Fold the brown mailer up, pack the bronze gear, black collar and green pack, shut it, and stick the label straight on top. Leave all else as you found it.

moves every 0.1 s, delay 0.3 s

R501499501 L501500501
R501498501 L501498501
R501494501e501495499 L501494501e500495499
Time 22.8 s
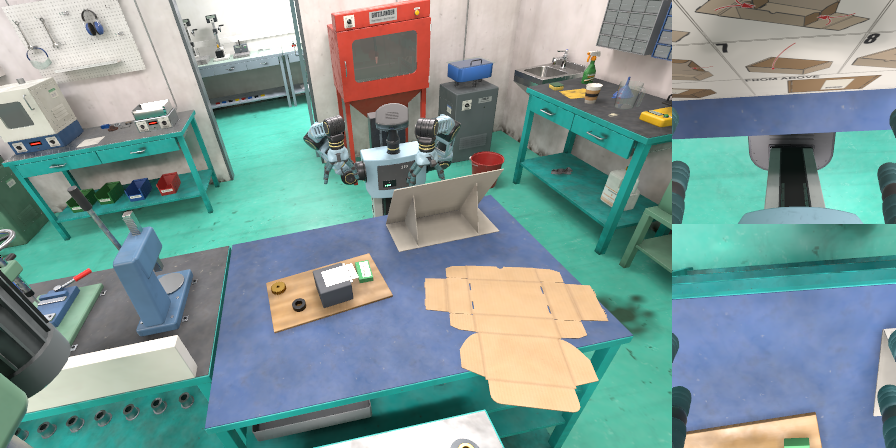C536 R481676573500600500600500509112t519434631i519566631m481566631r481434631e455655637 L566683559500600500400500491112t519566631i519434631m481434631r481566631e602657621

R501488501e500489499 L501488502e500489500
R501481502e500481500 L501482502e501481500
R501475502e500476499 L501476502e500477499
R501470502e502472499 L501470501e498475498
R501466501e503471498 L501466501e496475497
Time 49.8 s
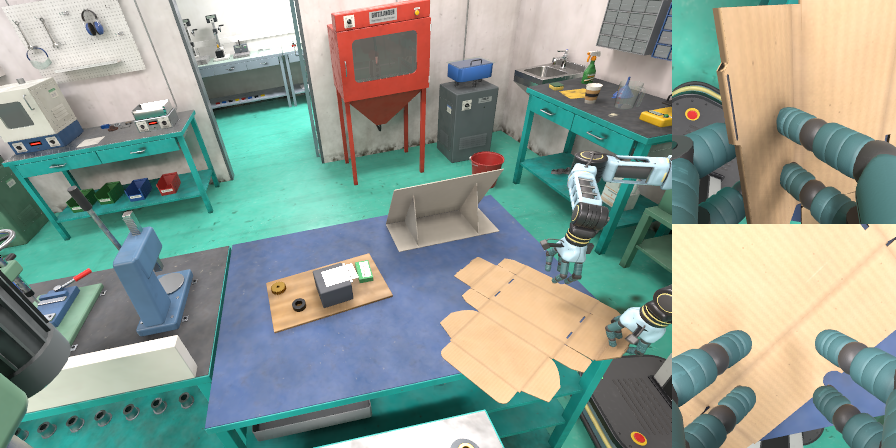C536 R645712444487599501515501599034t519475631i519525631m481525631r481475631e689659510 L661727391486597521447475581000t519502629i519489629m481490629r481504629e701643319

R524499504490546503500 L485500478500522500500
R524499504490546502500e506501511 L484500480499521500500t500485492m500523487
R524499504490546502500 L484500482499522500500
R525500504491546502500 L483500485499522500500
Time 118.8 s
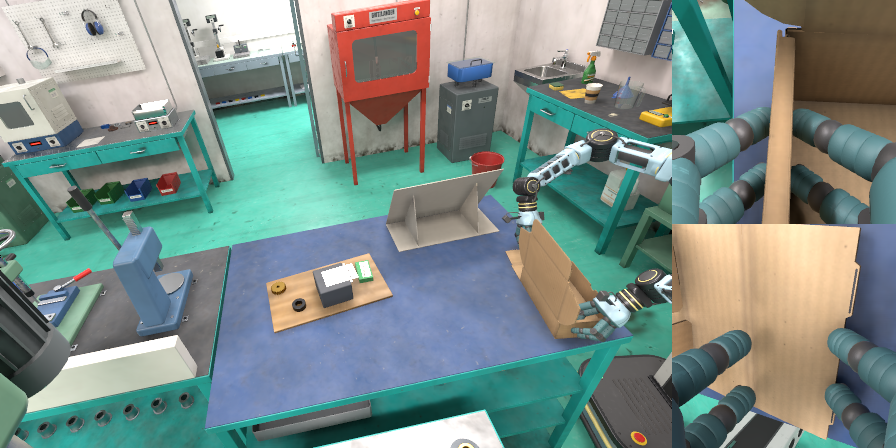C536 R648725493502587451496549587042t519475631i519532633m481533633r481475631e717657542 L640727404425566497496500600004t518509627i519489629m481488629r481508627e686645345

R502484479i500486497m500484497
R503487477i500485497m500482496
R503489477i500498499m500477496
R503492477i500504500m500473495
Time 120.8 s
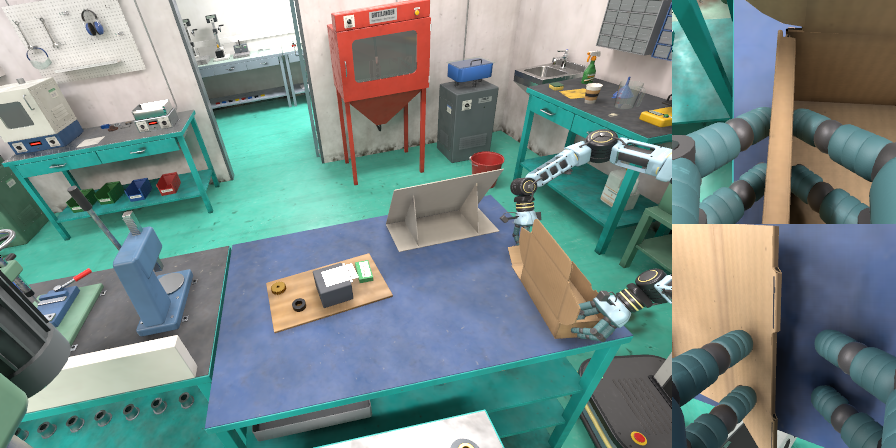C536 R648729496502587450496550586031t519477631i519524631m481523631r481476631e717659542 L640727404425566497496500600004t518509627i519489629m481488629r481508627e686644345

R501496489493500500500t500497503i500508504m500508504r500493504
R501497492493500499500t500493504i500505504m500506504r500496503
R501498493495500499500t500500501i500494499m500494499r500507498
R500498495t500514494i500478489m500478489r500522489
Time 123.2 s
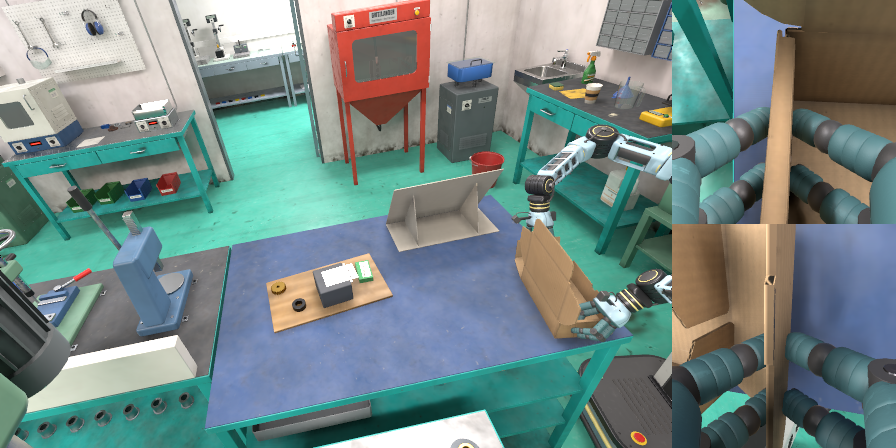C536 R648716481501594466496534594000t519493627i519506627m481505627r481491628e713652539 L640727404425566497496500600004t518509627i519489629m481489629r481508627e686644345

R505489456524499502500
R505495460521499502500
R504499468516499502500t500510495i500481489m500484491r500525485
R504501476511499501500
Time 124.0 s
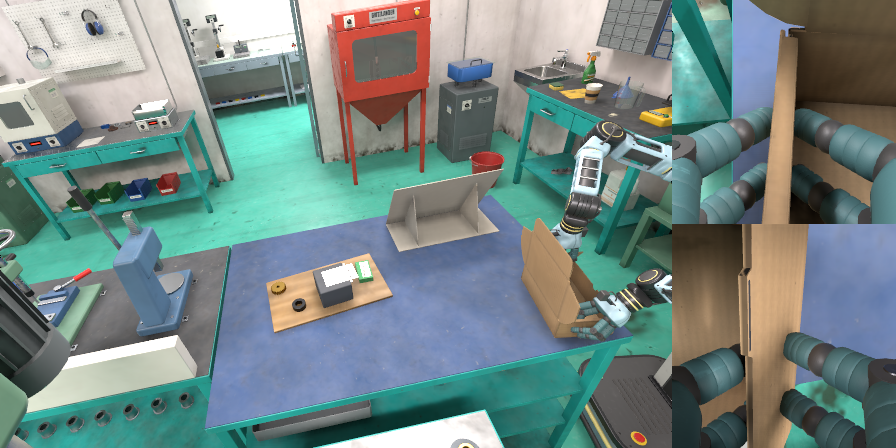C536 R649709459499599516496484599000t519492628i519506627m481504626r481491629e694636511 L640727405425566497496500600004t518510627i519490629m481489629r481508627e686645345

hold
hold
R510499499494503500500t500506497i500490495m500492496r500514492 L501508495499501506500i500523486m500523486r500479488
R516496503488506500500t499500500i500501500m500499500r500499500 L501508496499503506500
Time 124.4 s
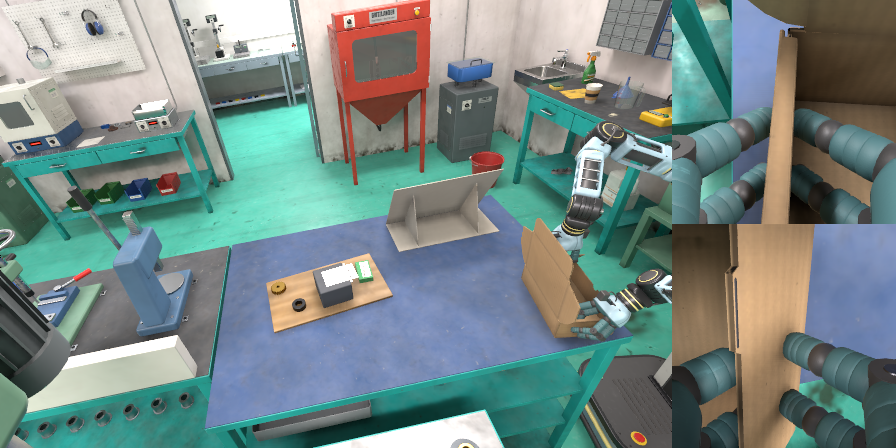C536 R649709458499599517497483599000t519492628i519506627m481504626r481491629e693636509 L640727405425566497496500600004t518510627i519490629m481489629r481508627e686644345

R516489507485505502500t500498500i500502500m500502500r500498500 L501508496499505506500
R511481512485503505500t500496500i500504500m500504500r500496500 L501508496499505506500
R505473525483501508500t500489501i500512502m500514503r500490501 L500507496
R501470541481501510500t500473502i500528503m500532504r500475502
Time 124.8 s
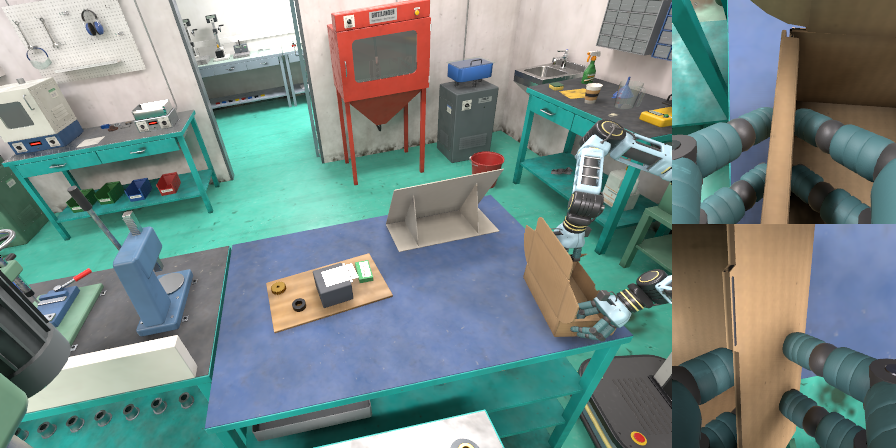C536 R652708459499600510501490600001t518491629i519507627m481504626r481489629e695636512 L640727405425566499499500600004t518510628i519490629m481489629r481508627e686644344

R494477560481501511500t500477502i500525503m500536503r500478502
R488489574482501512500m500523502e563529559 Lt500490495i500525485
R488506577483501509500m500508500e559536547
R493520571482501505500t500498500i500504500m500499500
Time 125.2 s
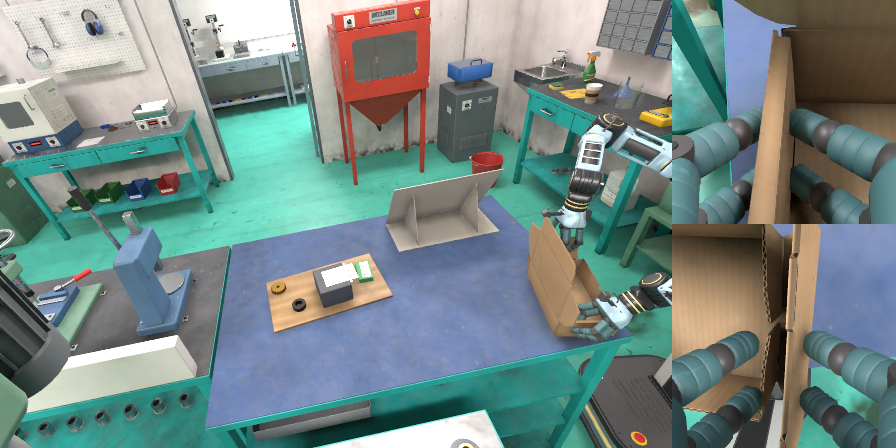C536 R654699468488599490502510599035t518473631i519524630m481523630r481475631e707637529 L640727405424565501501500600004t519508627i519488629m481489628r481509627e686644344

R497537557482501501500r500498500
R499549543482501500500
R499557524485500499500
R500555507487500500500
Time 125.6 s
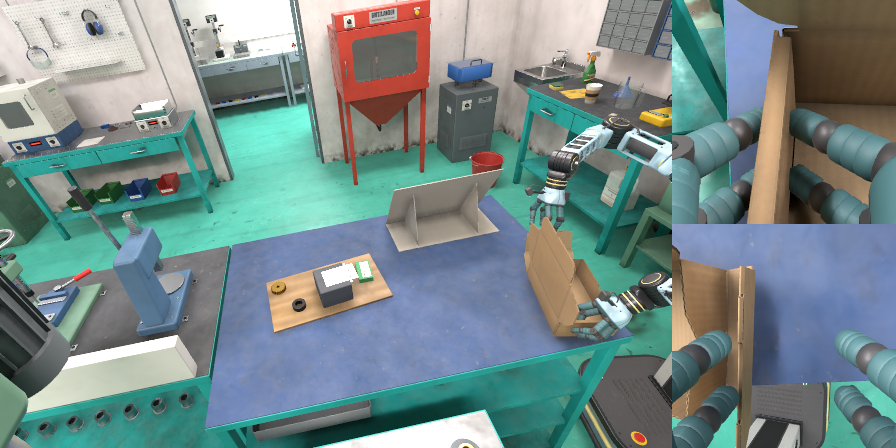C536 R651701492478593469501532595056t518464631i519536631m481538631r481464631e727648546 L640727405423564501501500600004t519508627i519488629m481489629r481508627e686645344

R500540487491500500500
R501520471
R501498460
R501485455e485491494
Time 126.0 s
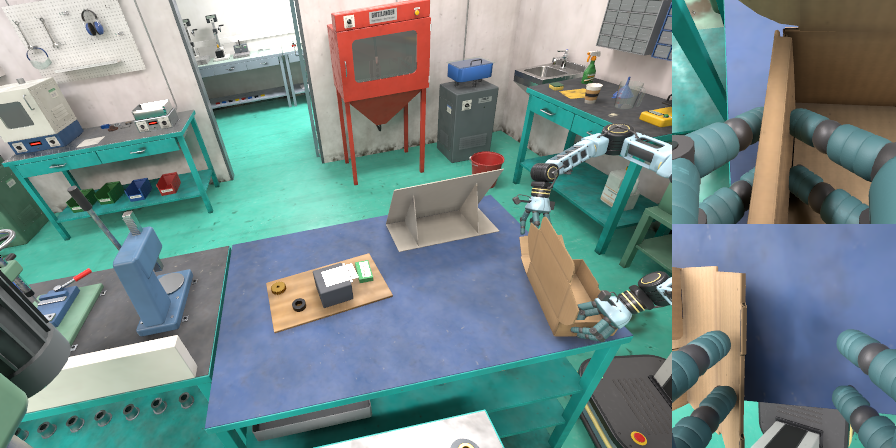C536 R651719500478585453501549587058t518463631i519537631m481537631r481463631e735657549 L640727405423564500501501600004t519508627i519489629m481489629r481508627e686645345

R501480453e482487492
R501481452501500500500
R502487451
R501492452501500500500
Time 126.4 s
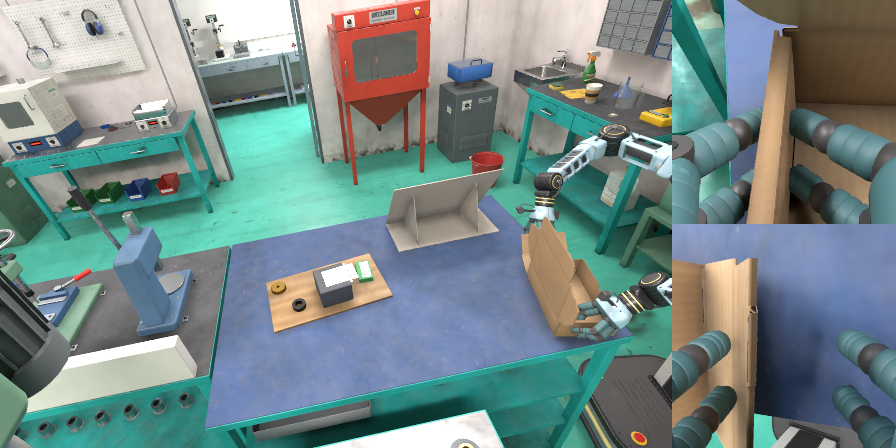C536 R651719488478584451502551586058t518463631i519537631m481537631r481463631e731657548 L640727405423564500501500600004t519508627i519488629m481489628r481508627e686645345

R501497454501500500500
R501500457502500500500
R501502462503500500500
R501504468505500501500
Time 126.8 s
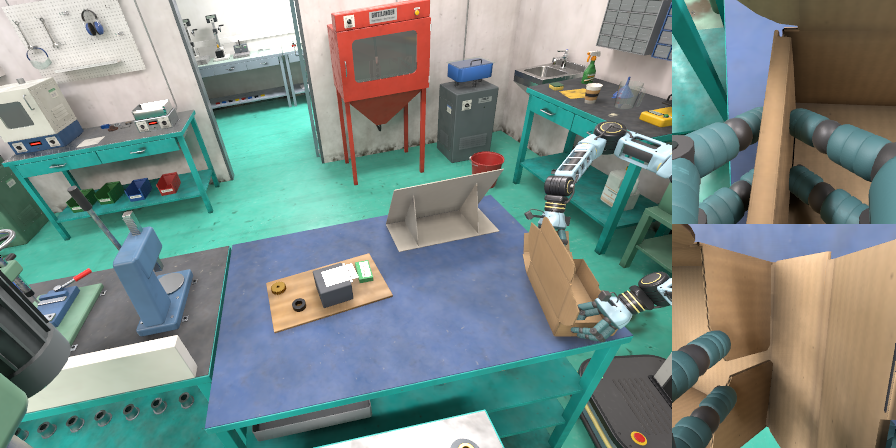C536 R651715472478585452502550587058t518463631i519537631m481537631r481463631e723652544 L640727405423564500501500600004t519508627i519488629m481489628r481508627e686645344

R499506474508501502500e477485479
R498509479512501504500i500496500 Lm500524486r500480489
R496512485515502505500
R494515489516502507500t500501500i500498500m500498500r500501499
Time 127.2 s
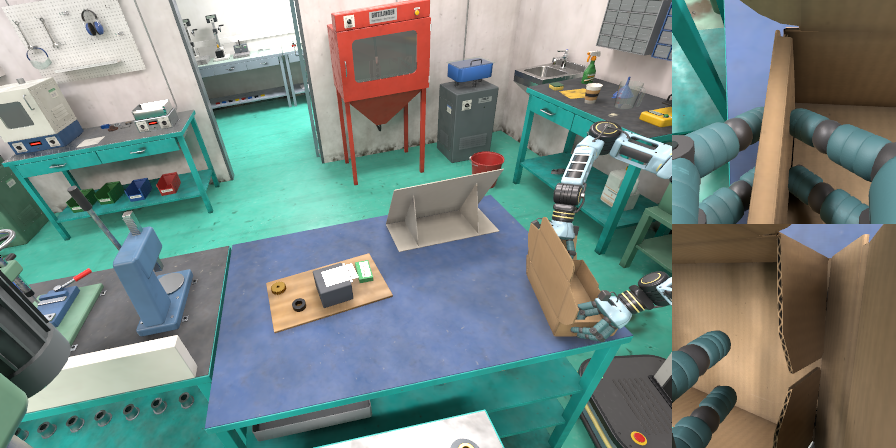C536 R650716461478587456502546589061t518463631i519540631m481539631r481463631e714649539 L640727405423564500500501600004t519508627i519489629m481489629r481508627e686645345

R492516493517502509500t500505500i500491500m500491500r500508499 L500506495502503503500
R491515495517502510500t500511499i500483499m500483499r500516498e482494477
R490514497517502511500t500517497i500472495m500472495r500526494
R489515497515501512500t500516496i500471493m500472493r500524493
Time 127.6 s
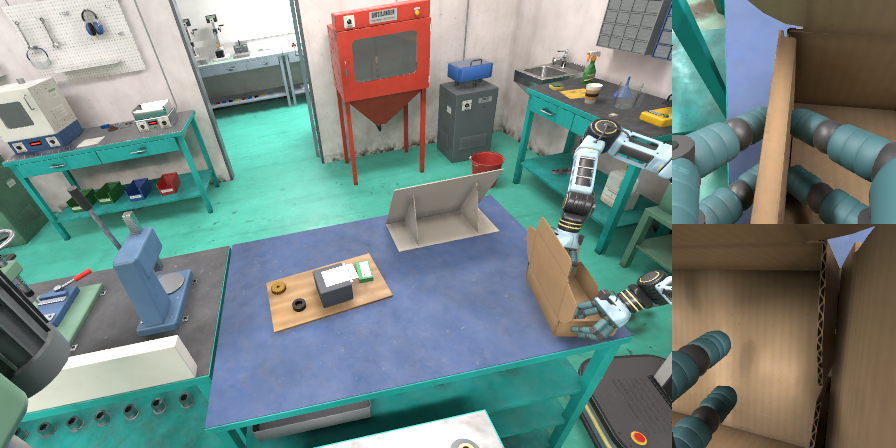C536 R649720457473592472503530595061t518463631i519541631m481540631r481463631e706643531 L641727406423564498500502600004t519509627i519489629m481488629r481507626e685645346

R487516498512501513500t500506498i500483496m500483496r500511497
R487517497509500513500t500494502i500500501m500500501r500488504
R486519497507500513500i500502502m500503502
R486521499506500513500t500495502r500492504e491514494
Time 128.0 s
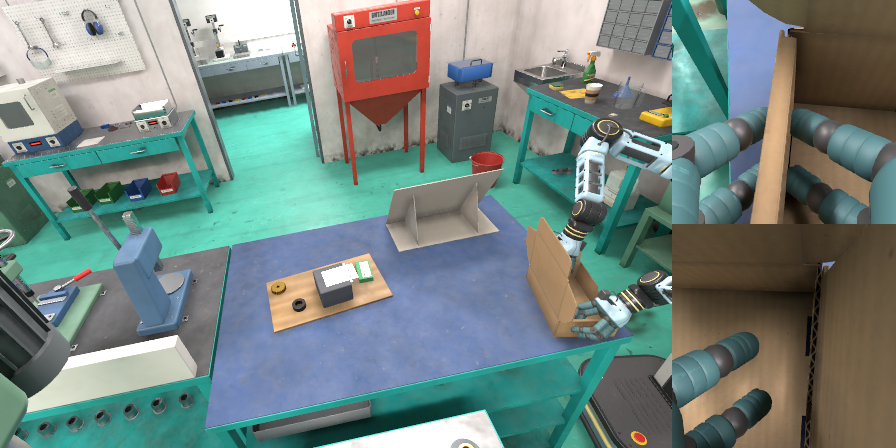C536 R646721458464593492503510599029t518481628i519526630m481525629r481488626e700640523 L641727405423563498499502600004t519509627i519489629m481487629r481507626e685645346

R497502498500500500500t500503500i500493499m500494499r500505500e501500502 L497502498500500500500
R498502499498500498500t500503500m500493499r500506500
Rt500501501i500491499m500494499r500501500
Rt500497501i500496500m500497500r500493501
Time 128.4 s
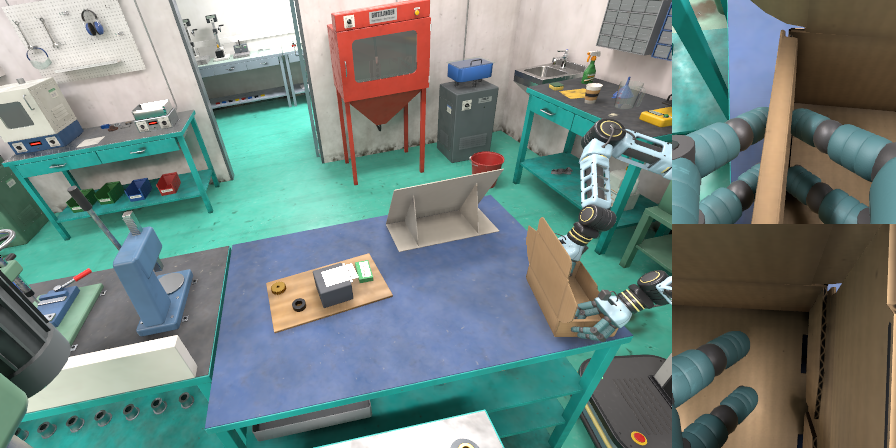C536 R644721458457590502503499600044t518474630i519534632m481531632r481476631e697638518 L641727405423564498499502600004t519509627i519489629m481488629r481507627e685645346

Rt500496501m500498500r500491501
Ri500495499
R503495502497501501500t500489500i500505499m500507499r500487500 L499504497502505501500
R509483505494503500500i500506499m500509499r500489500 L499507496503511502500
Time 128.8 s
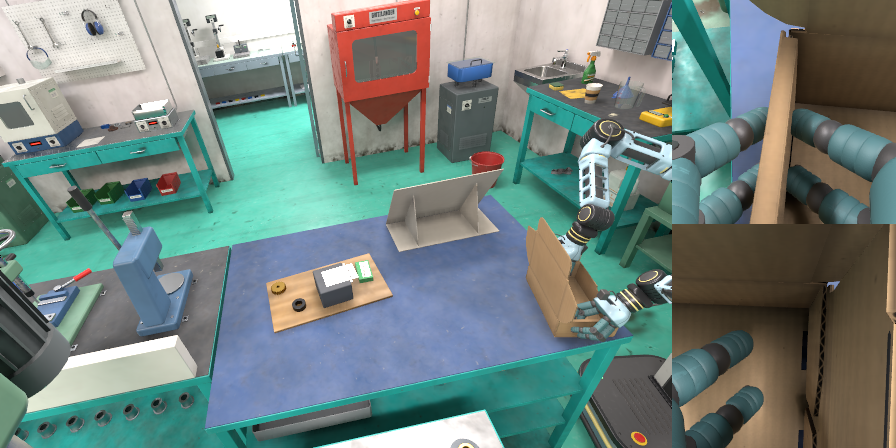C536 R644721457460592501504501600040t518475631i519531632m481530632r481478631e698638518 L640727405423564497498503600004t518509627i519489629m481488629r481507627e685645346

R511468506489504499500i500507499m500509499 L499508495504512502500
R509458504486503498500i500505499m500507499 L500508496503510502500
R504455502483501498500
R501457501482499498500m500502500
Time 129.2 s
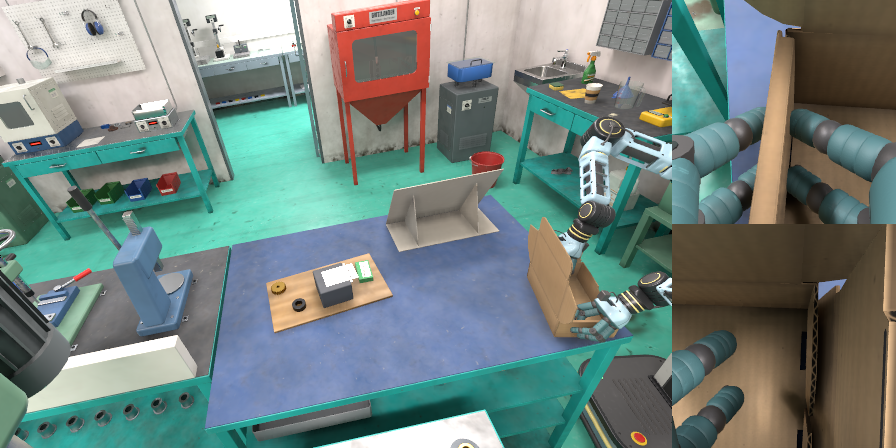C536 R646717458459591498506505600055t518465631i519536631m481536631r481466631e699637520 L640727405423564502503501600004t519508627i519488629m481488629r481507627e686645345

R499465498483499498500i500499500m500500501 Lm500523487
R499476492485499498500i500497501m500497501
R498489481489499498500m500495501e499499499
R498498471i500498500m500494500
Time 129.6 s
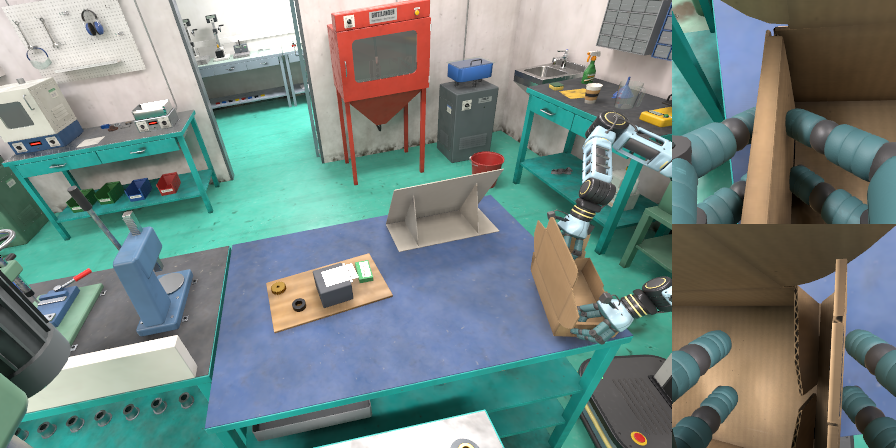C536 R648703459460590481507524597061t518463631i519541630m481541630r481464631e708637530 L640727404423564507508499600004t519507626i519487630m481489628r481509627e687644341

R498507466m500494500
R499514466i500499500
R499521471m500493500
R499527475m500483500
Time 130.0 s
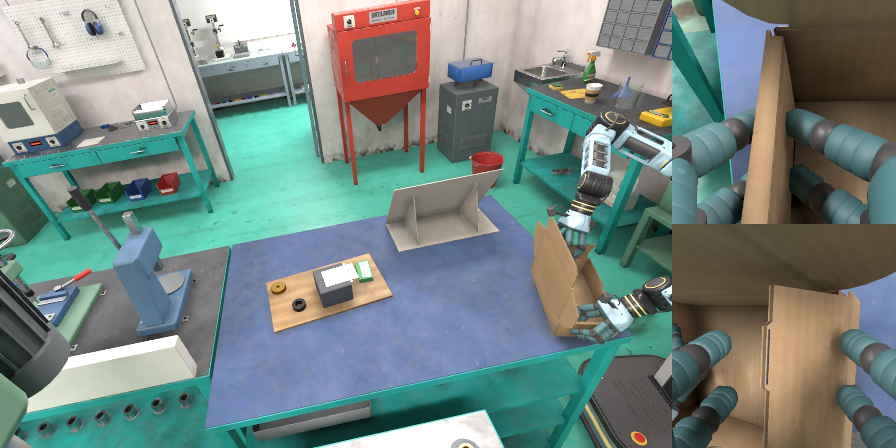C536 R647699452462588470507535593058t518463631i519538631m481540631r481463631e710637532 L640727404423564507508499600004t519507626i519487629m481489628r481509627e687644341

R498530480m500473501
R498530485m500463502 Lm500525486
R497526490m500456502
R498522498m500471498
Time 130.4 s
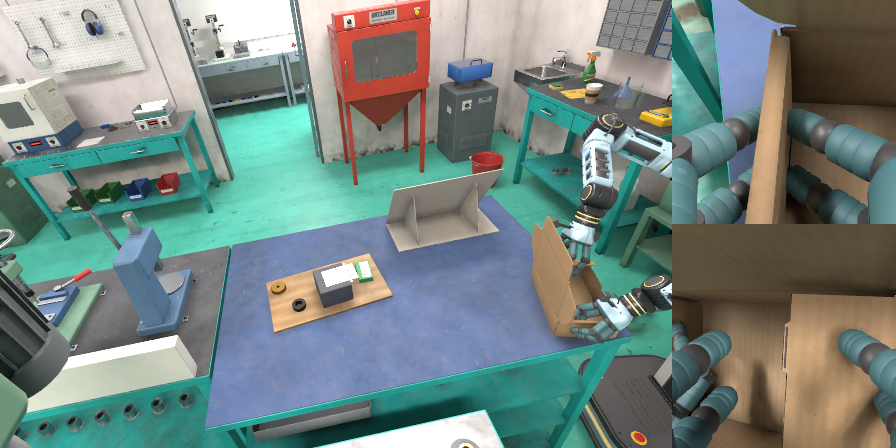C536 R647705445463588472507533594058t518463631i519537631m481564627r481463631e703636525 L640727405423564505507501600004t519507626i519487629m481487629r481506626e687644342

R500513502
Rm500498500
R500495498m500513502
R500481495m500518503e504489499
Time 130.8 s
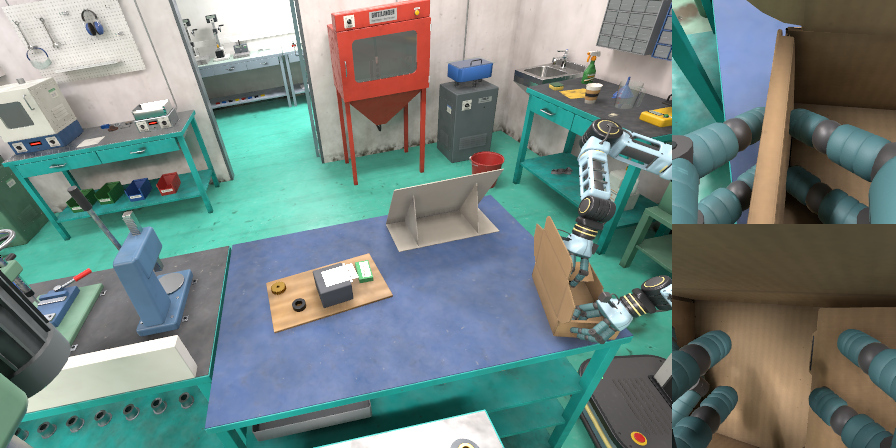C536 R646713442462588470507535594057t518463631i519537631m481521629r481463631e700639522 L640727405423564505508501600004t519508627i519488629m481487629r481506626e687644342

R505472505500500499500i500502500m500516502
R512470524500499498500m500514501
R516474544500499497500m500511500
R515479556500499496500m500510500
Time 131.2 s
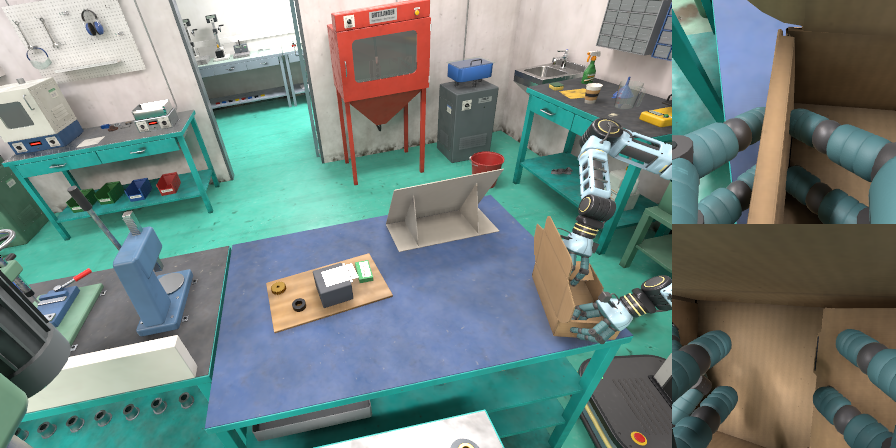C536 R646710442462587470507535593057t518463631i519537631m481528630r481463631e700639523 L640727405423564506508501600004t519508627i519488629m481487629r481507626e687644342

R510485561500499496500
R506490562500498495500
R504495563501498495500m500500501
R503499565501498495500m500496500
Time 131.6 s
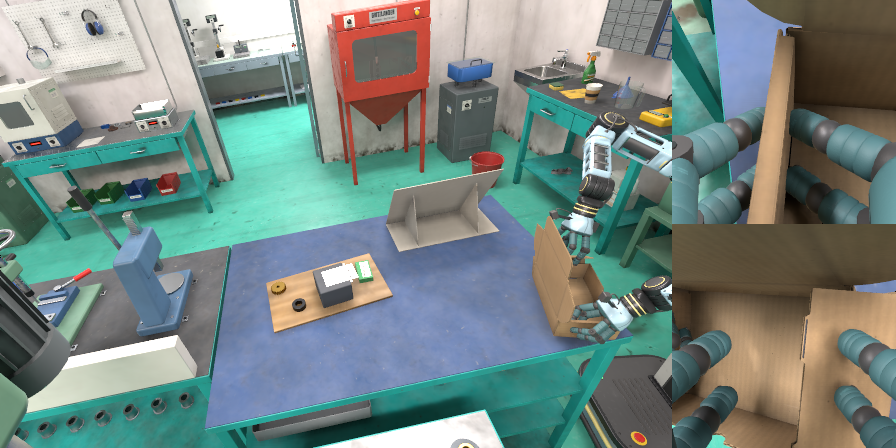C536 R651701456465588469507536593058t518463631i519537631m481540631r481463631e711638533 L640727405423564506508500600004t519508627i519488629m481487629r481506626e687644342

R502501559501499496500m500495500
R502502549501499497500
R501501532
R501501516501500498500
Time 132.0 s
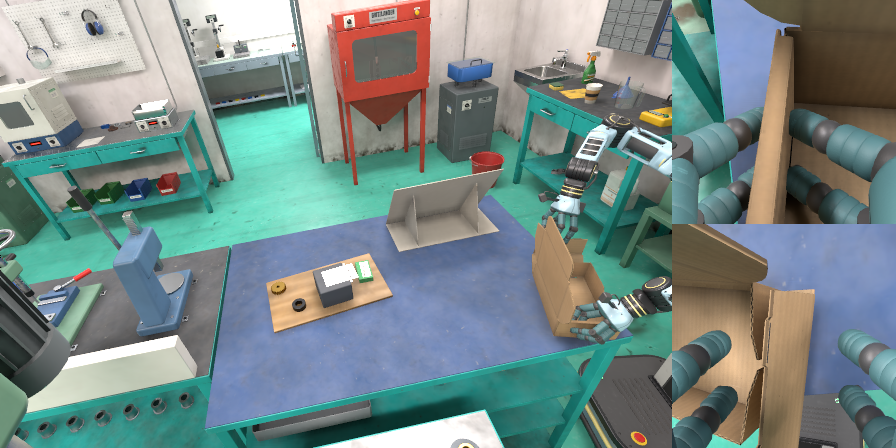C536 R654699478470590468507536593058t518463631i519537631m481540631r481463631e726646545 L640727405423564507508500600003t519508627i519488629m481488629r481507626e687644342

hold
hold
hold
hold
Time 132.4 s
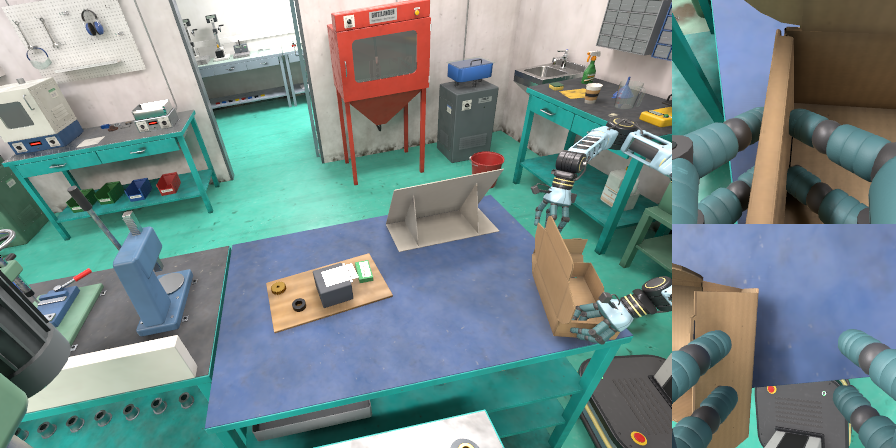C536 R655700488472590467507536593058t518463631i519537631m481538631r481463631e733651548 L640727405423564507508500600003t519508627i519488629m481488629r481507626e687644342

hold
hold
R499499499
hold
hold
R500500498
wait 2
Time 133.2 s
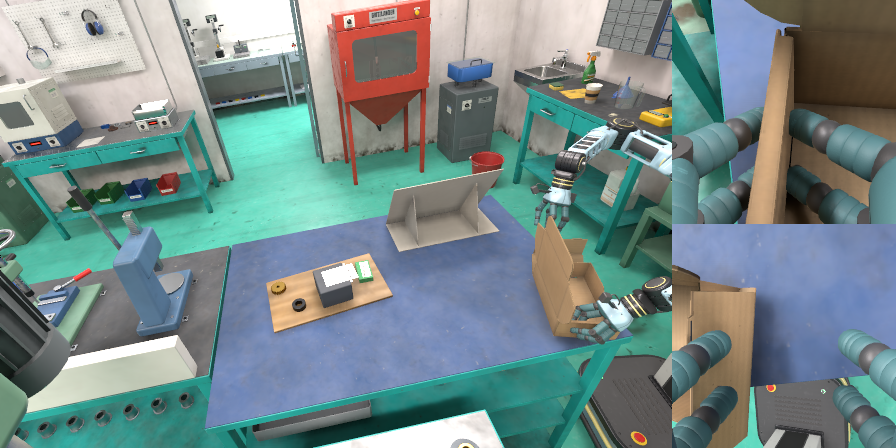C536 R654700489472591468507535593058t518463631i519537631m481538631r481463631e733651548 L640727405423564507508500600003t519508627i519488629m481488629r481507626e687644342

R514514498496505499500
R526528496491509497500
R525539490487508497500
R513539483486505499500
R501531471
R495519461
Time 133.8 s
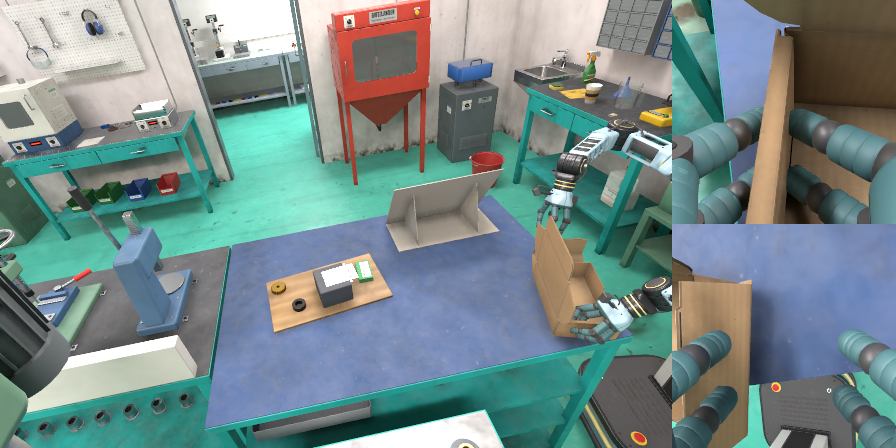C536 R658704488472590466512539591058t518463631i519537631m481538631r481463631e737654549 L640727405423564507508500600003t519508627i519488629m481488629r481507626e687644342

R494508454498500500500
R493502450r500499500e460481484
R493501451500500500500e459482481
R494501454502500500500e460482478
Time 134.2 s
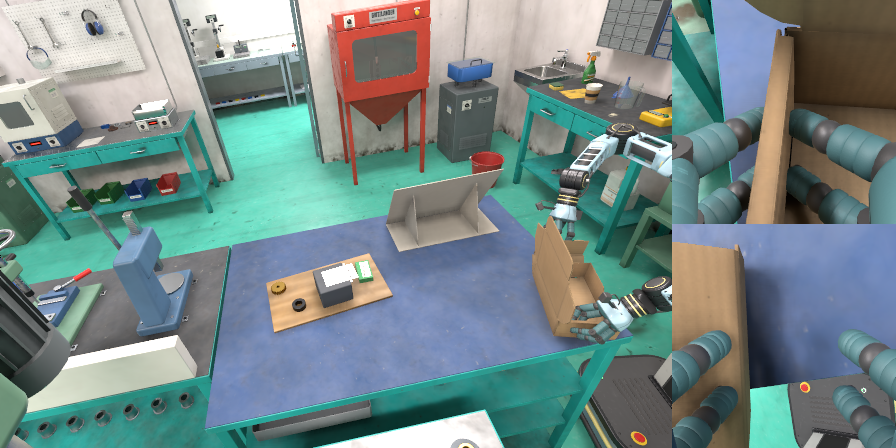C536 R660714480470585456516549586058t518463631i519538631m481538631r481464631e736657550 L640727405423564507508500600003t519508627i519488629m481488629r481507626e687644342

R495504460504500500500r500496501e463485477
R495506465506500500500
R495507474509500501500
R495509481512501502500r500499500
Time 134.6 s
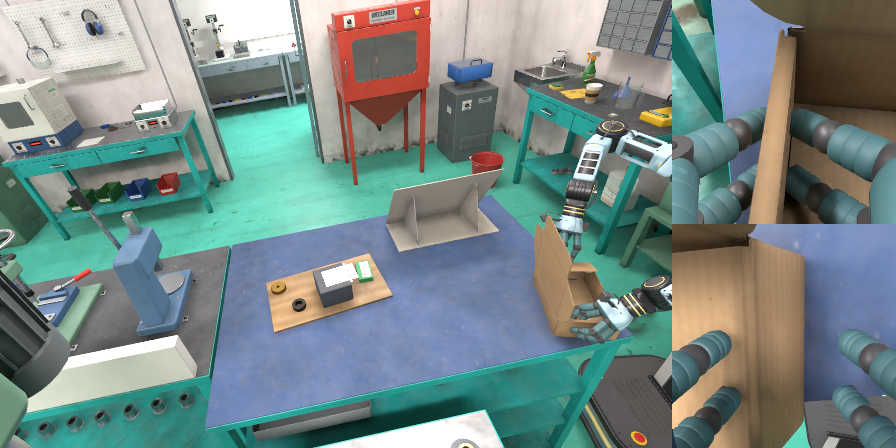C536 R658715465471585456516550585058t518463631i519538631m481538631r481465631e723651544 L640727405423564506508501600004t519508627i519489629m481487629r481506626e687644342

R495512488515502503500
R495514492518502504500i500499500
R494515495519503505500t500504500i500493500m500493500r500507500
R494514497519503507500t500506499i500490499m500489499r500510499
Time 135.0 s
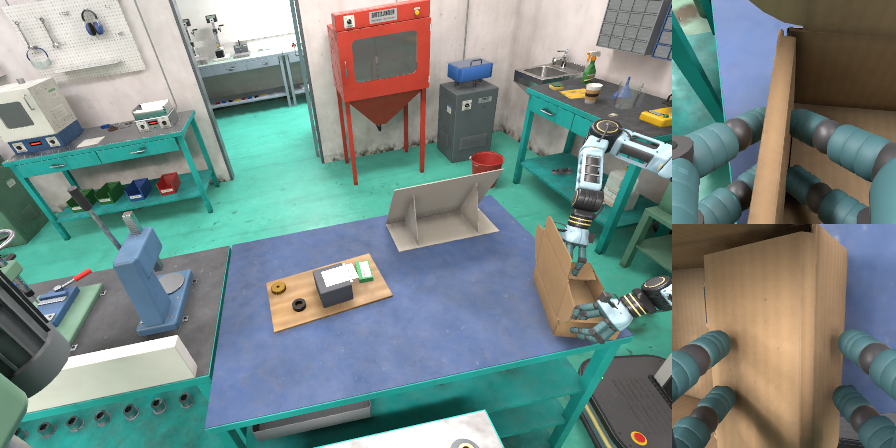C536 R656717456471589464516542589058t518463631i519538631m481538631r481462631e711646536 L640727405423564506508501600004t519508627i519489629m481487629r481506626e687644342

R493512499519503508500e479490469
R493509499517502509500e482489470
R492507500515501509500t500502499i500494499m500491499r500507499
R493506500513501509500t500503500i500493499m500491499r500507499
